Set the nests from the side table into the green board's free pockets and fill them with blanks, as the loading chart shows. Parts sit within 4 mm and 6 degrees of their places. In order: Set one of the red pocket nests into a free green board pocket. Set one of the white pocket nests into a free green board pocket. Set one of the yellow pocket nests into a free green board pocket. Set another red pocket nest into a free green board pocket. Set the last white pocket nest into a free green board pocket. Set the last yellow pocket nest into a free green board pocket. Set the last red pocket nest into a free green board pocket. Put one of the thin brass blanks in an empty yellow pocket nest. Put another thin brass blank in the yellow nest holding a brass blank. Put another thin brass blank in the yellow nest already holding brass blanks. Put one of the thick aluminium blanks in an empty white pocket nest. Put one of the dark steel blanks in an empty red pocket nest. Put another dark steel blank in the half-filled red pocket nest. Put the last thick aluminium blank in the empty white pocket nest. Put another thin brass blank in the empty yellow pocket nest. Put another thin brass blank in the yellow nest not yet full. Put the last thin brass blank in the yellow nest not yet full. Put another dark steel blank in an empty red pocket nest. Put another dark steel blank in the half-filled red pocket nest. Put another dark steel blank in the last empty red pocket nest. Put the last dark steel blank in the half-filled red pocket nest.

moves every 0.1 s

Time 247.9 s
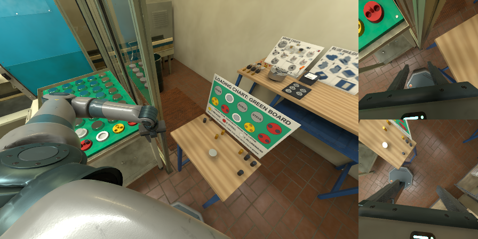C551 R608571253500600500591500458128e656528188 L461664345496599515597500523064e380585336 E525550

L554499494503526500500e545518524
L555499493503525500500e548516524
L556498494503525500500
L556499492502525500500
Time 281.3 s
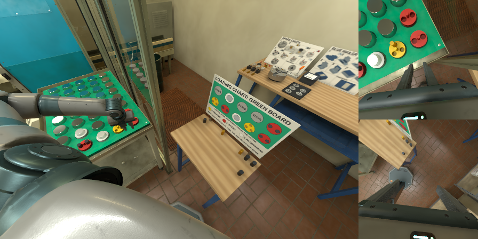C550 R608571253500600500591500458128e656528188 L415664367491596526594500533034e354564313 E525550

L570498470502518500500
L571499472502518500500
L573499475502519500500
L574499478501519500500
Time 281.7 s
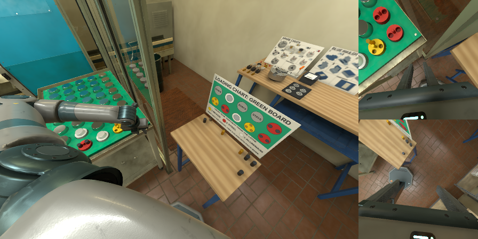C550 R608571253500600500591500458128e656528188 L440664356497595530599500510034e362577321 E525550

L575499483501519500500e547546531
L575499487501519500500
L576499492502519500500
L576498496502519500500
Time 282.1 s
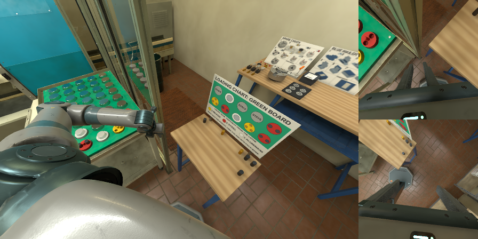C551 R608571253500600500591500458128e656528188 L465664352503595531599500489034e378592330 E525550

L577498501502519499500
L576498504501519499500e562524527
L576499506501519499500e563518526
L575498509502519499500
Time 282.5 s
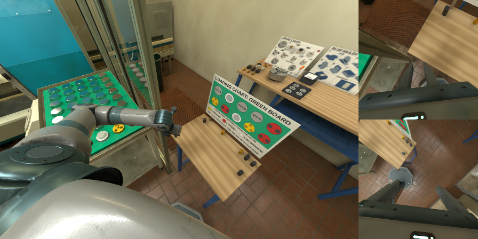C551 R608571253500600500591500458128e656528188 L486664353509595531596500471034e398601339 E525550

L576498510502519499500
L575498511502519499500
L575498512502518499500
L575498513502518499500e561501516
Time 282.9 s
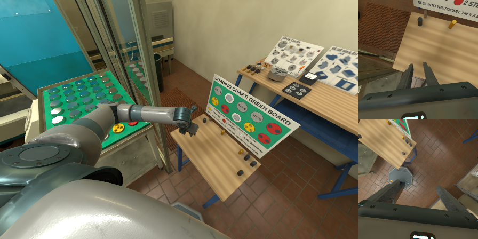C551 R607571253500600500591500458128e656528187 L514664357517594530586501449034e418605345 E525550

L574498513501517498500e560497514
L574498514501517498500
L574498514501517498500
L573499514501517498500
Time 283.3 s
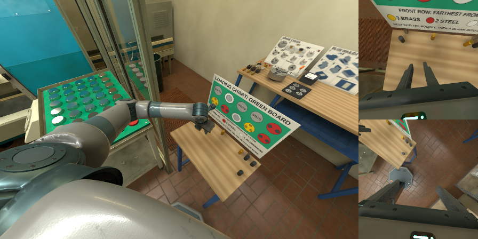C551 R607571253500600500591500458128e656528187 L538663361523594527575500434034e437604350 E525550

L572500514501516498500
L569501514501514498500
L560505513501511499500
L549510511501508499500
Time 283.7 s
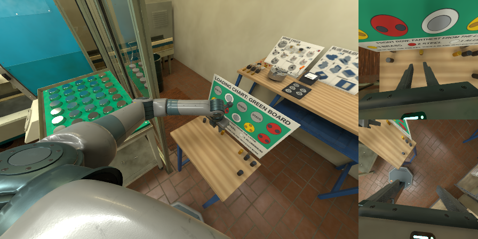C551 R607571253500600500591500458128e655528187 L558664366528593523564500423034e456602350 E525550

L532513508
L517512505
L506508502
hold
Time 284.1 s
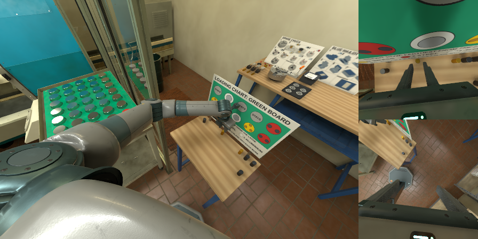C551 R607571253500600500591500458128e655528187 L569668368529593522560500420034e464603348 E525550

L499501500
hold
hold
hold
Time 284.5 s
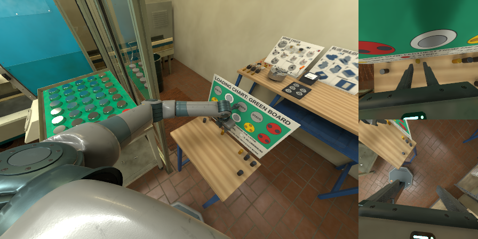C551 R607571253500600500591500458128e655528187 L569669368530593522560500420034e464603348 E525550

hold
hold
L497499499
hold
hold
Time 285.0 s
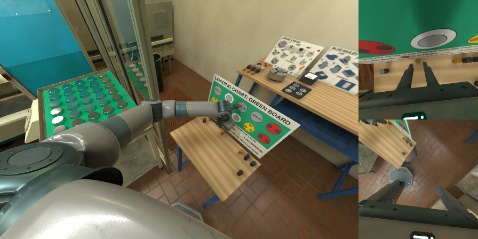C551 R607571253500600500591500458128e655528187 L569669368530593522560500420034e464603348 E525550

hold
hold
L500505502e504499500
L502511503e506501498
L505519505
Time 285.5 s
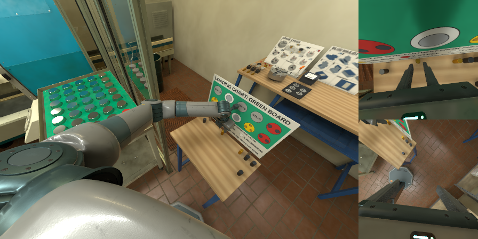C551 R607571253500600500591500458128e655528187 L569670369530593522560500420034e464603348 E525550

L507524506
L508526507
L507525507
L505521505
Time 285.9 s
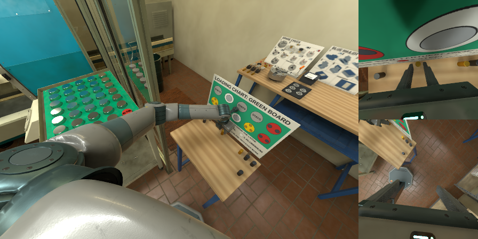C551 R607571253500600500591500458128e655528187 L572679371530593522560500420034e468606345 E525550

L504516503
L502510502
L501506501
hold
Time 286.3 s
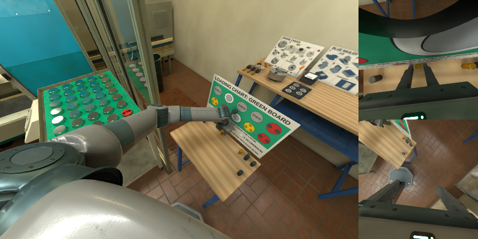C551 R607571253500600500591500458128e655528187 L574683372530593522560500420034e470607343 E525550

L499501500
hold
L499499500500500500466
hold
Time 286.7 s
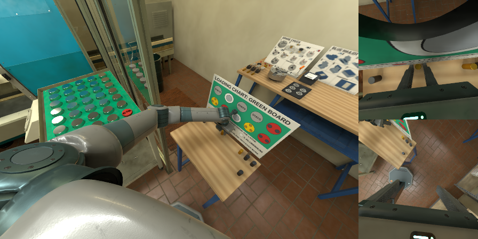C551 R607571253500600500591500458128e655528187 L574684372530593522560500420019e470608343 E525550

hold
hold
L498498499
L495494497
L491489494
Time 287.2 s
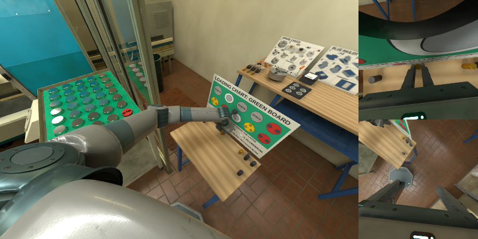C551 R607571253500600500591500458128e655528187 L573683372530593522560500420019e470607343 E525550

L488480492
L488473492
L489467493e489487511
L493466495e493485511
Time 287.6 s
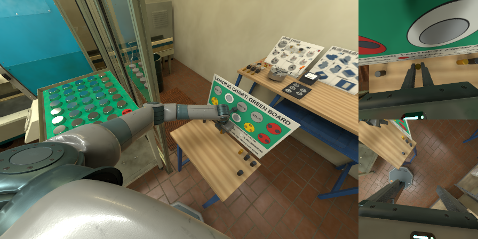C551 R607571253500600500591500458128e655528187 L570675370530593522560500420019e466606346 E525550

L495471497500500500500
L496478497
L498486498
hold
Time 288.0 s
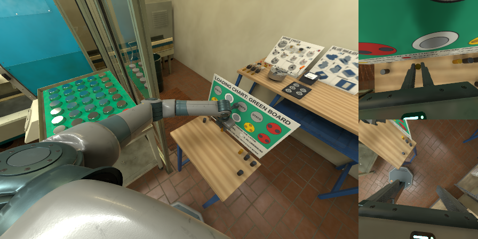C551 R607571253500600500591500458128e655528187 L569668369530593522560500420019e464602348 E525550

hold
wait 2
L498494499
L495489498
L487482496
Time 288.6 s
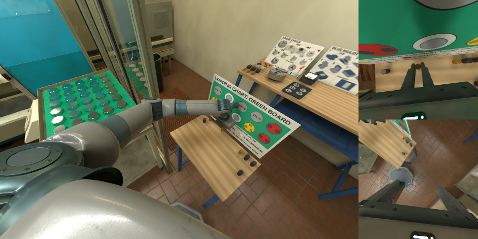C551 R607571253500600500591500458128e655528187 L569667369530593522560500420019e464601349 E525550

L475479493500499500500
L459480488500497500500
L446485484500496500500
L435491482500495500500e442501504
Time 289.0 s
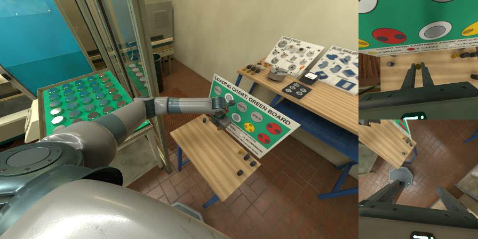C551 R607571253500600500591500458128e655528187 L559661366530593523562500421019e453601351 E525550

L429496481500494500500
L426498481499493500500
L425500480499493500500
L425500481499493500500
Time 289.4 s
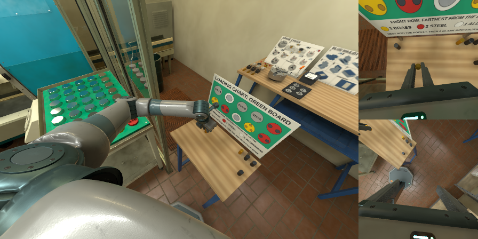C551 R607571253500600500591500458128e656528187 L539660361529592525566500425019e433601350 E525550

L424500482500493501500
L424500483500492501500e433492486
L424500484500492500500
L423500486499492500500
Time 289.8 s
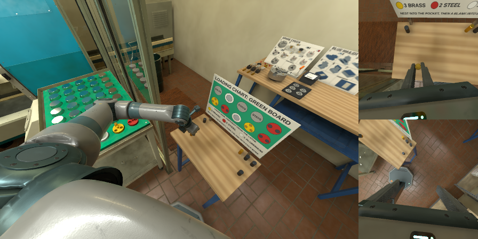C551 R607571253500600500591500458128e656528187 L516660355526592528572500431019e411600346 E525550

L423500488500492500500
L423499490500492500500
L423499492500492501500
L424499496500492501500
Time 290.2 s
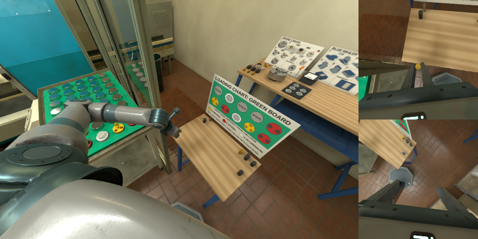C551 R607571253500600500591500458128e656528187 L488660352524592530579500438019e388594337 E525550

L424500500499492501500
L424500505500492500500
L424499510500492500500
L424499513500492500500
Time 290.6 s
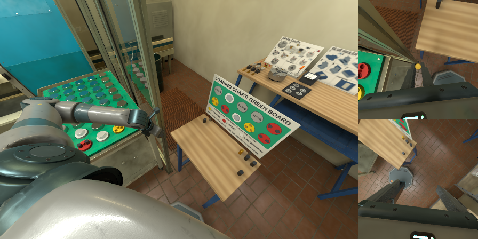C551 R608571253500600500591500458128e656528187 L464661353521593532584500446019e368581325 E525550

L424499515500492500500
L425499517500492500500
L425498518500492500500
L426498519500492501500
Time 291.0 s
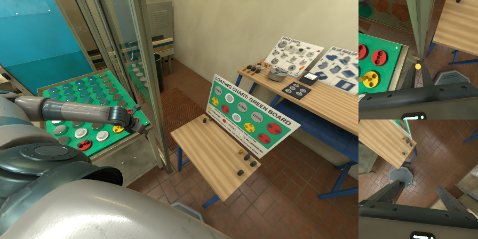C550 R608571253500600500591500458128e656528188 L443661358518593533588500452019e354564314 E525550

L426498519500492501500
L426498519501493501500
L426498519501493500500
L426499519501493500500e489467477
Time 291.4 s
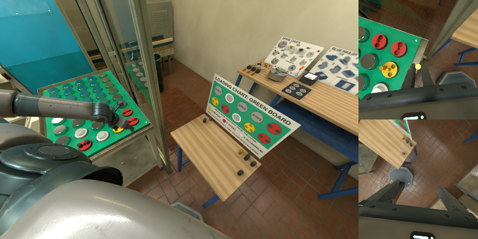C550 R608571253500600500591500458128e656528188 L417661365515593535592500461019e348549305 E525550

L426500519500493500500e492475480
L430503519500494500500
L436507518500495501500
L450514514
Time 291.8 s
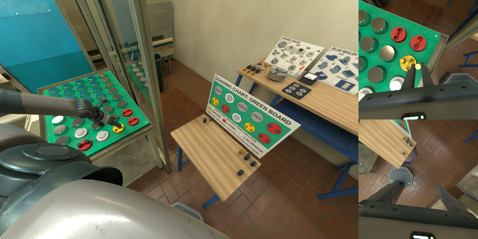C550 R608571253500600500591500458128e656528188 L394662371513593535594499467019e346542299 E525550

L464519510501498501500
L479520505
L490517502
L496510500
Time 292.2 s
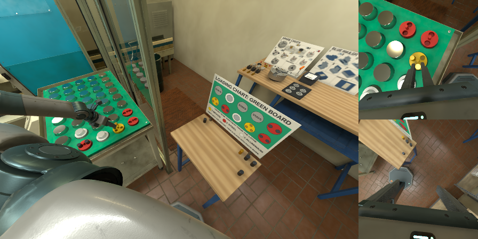C551 R608571253500600500591500458128e657528188 L385668374512593536595500469019e347544300 E525550

L500505499500500500500
L500501498
hold
hold
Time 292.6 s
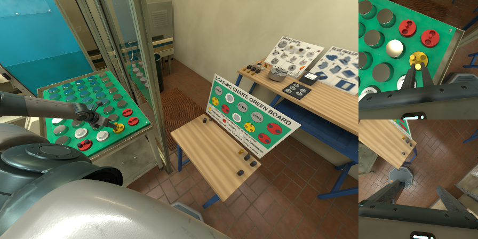C550 R608571253500600500591500458128e656528188 L385670374512593536595500469019e347545301 E525550

hold
hold
L501498499
L502498499
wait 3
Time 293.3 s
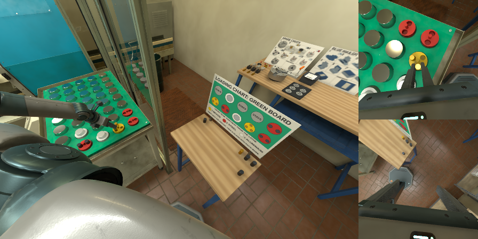C551 R608571253500600500591500458128e656528188 L385670374512593536595500469019e347545301 E525550

hold
L501501499
L501503499
L500506500
L500506500
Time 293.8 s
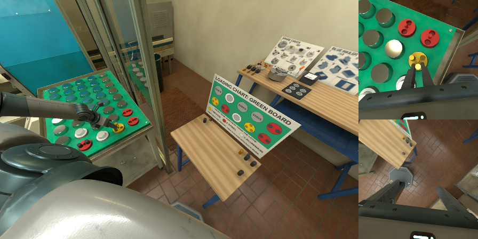C550 R608571253500600500591500458128e656528188 L385671374512593536595500469019e347546302 E525550

L500505500
L500504499
L500504499
L500505499
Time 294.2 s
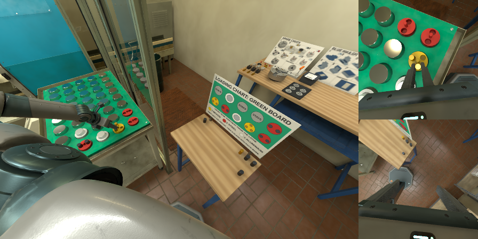C551 R608571253500600500591500458128e656528188 L385673375512593536595500469019e347547302 E525550

L500505499
L500506499
L500506498
L501507498
